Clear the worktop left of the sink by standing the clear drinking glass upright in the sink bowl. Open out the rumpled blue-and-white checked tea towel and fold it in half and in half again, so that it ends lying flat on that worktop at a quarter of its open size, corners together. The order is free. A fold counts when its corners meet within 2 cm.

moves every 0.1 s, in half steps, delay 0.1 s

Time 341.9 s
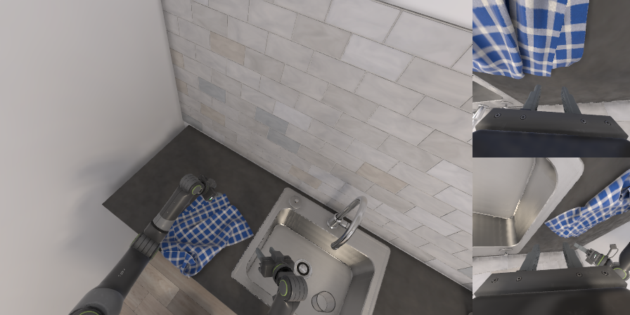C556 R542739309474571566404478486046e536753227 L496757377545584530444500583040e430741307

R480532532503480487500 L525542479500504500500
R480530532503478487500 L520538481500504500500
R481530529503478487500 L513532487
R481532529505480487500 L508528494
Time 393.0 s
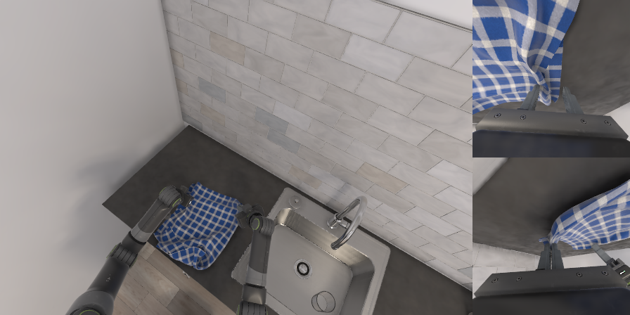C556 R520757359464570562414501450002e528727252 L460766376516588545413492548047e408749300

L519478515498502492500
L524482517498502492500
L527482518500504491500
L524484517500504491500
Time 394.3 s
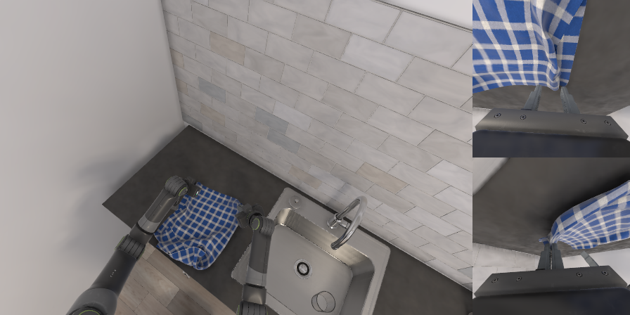C556 R520757359464570562414501450002e528727252 L469762384523588542412500547035e415743306

L512506505499492503500
L507514501499494503500
L504520498500498500500
L506516495
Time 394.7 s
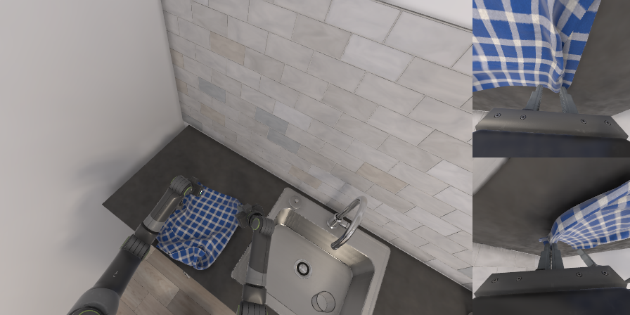C556 R520757359464570562414501450002e528727252 L471765385519589542409500542035e420743306

L511512490
L513514489
L513514491
L512514492
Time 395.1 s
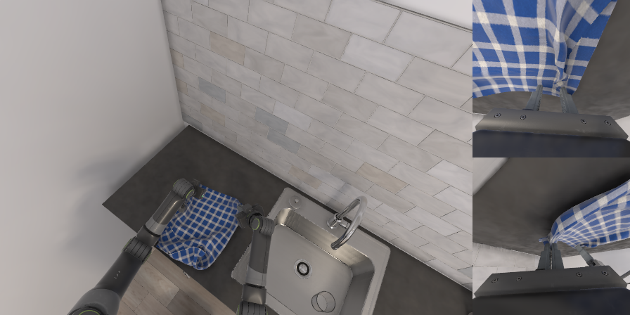C556 R520757359464570562414501450002e528727252 L473769384520588542409500542035e421745305

L508514494500500500506
hold
L500502496
L500502496
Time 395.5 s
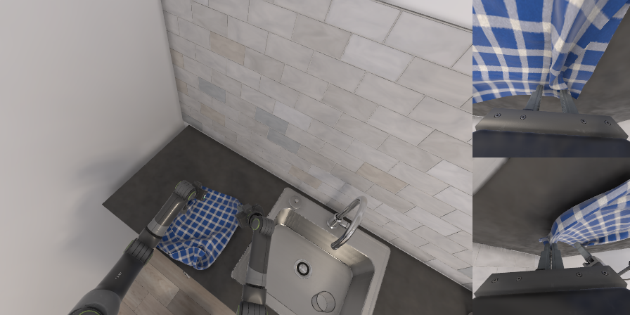C556 R520756359464570562414501450002e528727252 L474771384520588543409500542035e423746303

hold
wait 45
L498502496500500500506
L496502497
L495502498
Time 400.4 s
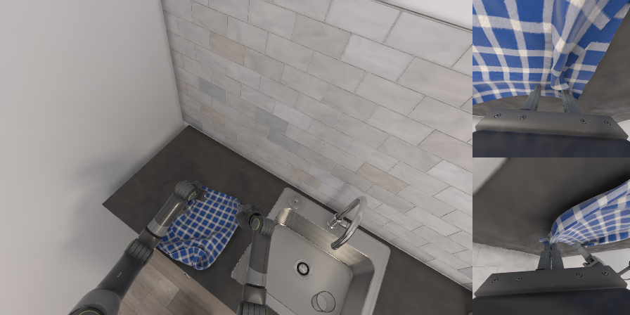C556 R520757359464570562414501450002e528727252 L475771383520588543409500542041e423746303

L494502501
L492502502
hold
L496500497
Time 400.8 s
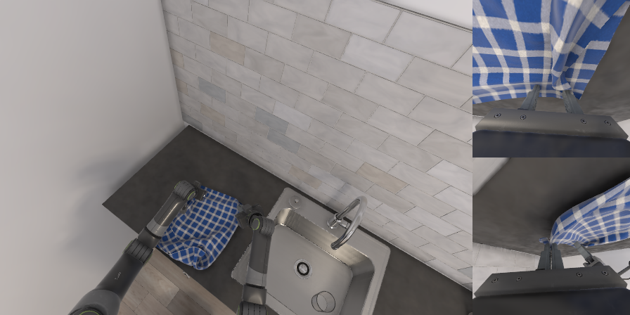C556 R520756359464570562414501450002e528727252 L474771384520588543409500542046e422746304

L496488497
L495474498500498500497
L487464495500500500500
L479466493
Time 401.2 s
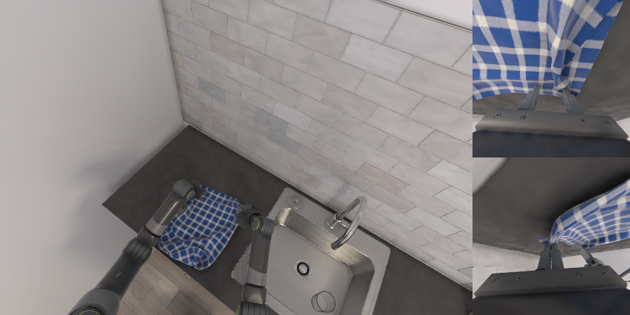C556 R520757359464570562414501450002e528727252 L473769384520588543409500542047e421745304

L472470494
L472474494
L484484495
hold
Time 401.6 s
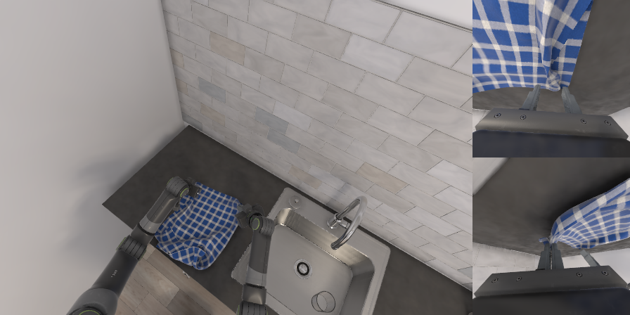C556 R520756359464570562414501450002e528727252 L467762383520588543409500542043e416743306

hold
hold
hold
hold
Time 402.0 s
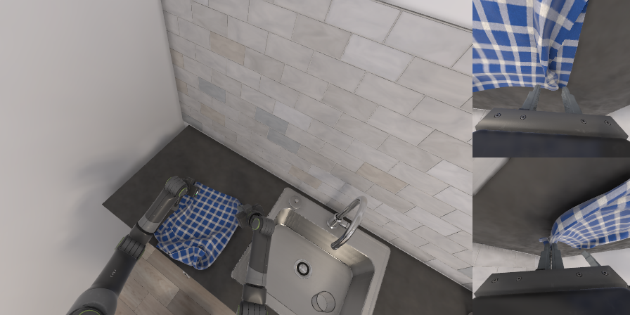C556 R520757359464570562414501450002e528727252 L467762383520588542409500542043e415743306

L503506505499500498503
L504516512499500498504
L504520513499500498500
L505520511
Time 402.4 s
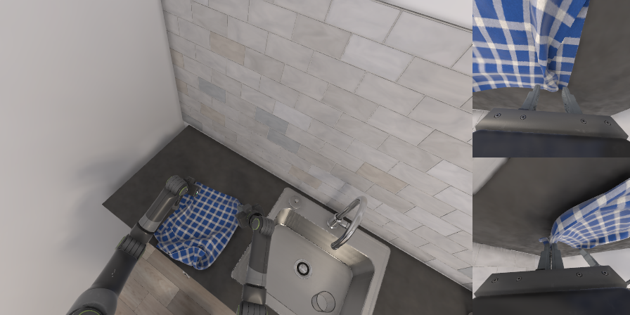C556 R520757359464570562414501450002e528727252 L467765385521589542409501542048e416743306

L504520507501500497500
L501520502
L501520497
L501518497
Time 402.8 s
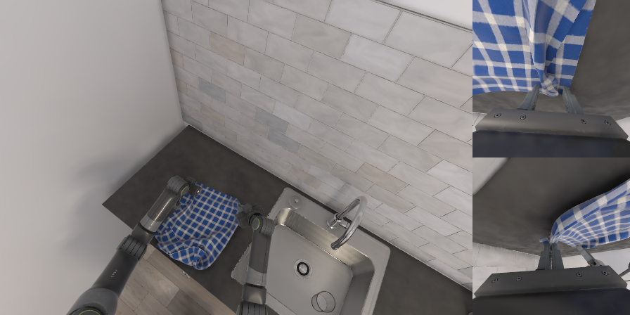C556 R520757359464570562414501450002e528727252 L468770387522588542409502542047e417743306

L500510496
hold
hold
L499506498498498501493
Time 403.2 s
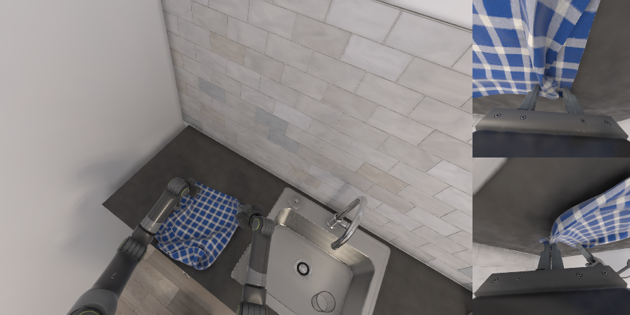C556 R520756358464570562414501450002e528727252 L468771387522588542410502543047e417744305

hold
L498506496497500499493
hold
hold
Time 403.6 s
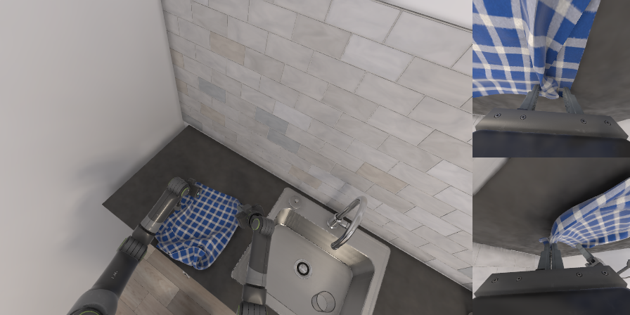C556 R520756358464570562414501450002e528727252 L468771387521588542409502542044e417744305

hold
R500498496 L500506496500500500493
L504506494
L505506493497500499493
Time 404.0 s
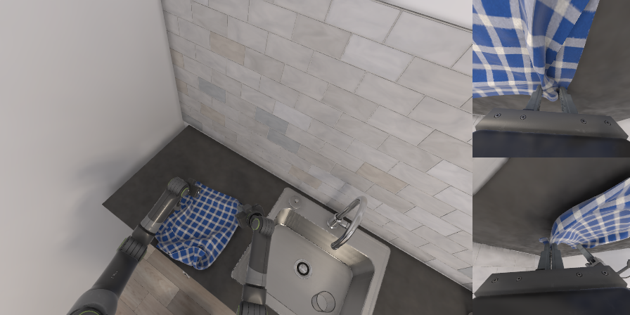C556 R520756358464570562414501450002e528727252 L468771387521588543409502542034e417744305

L506506495
L506506495498500501493
L507506492
L507506492499498498492
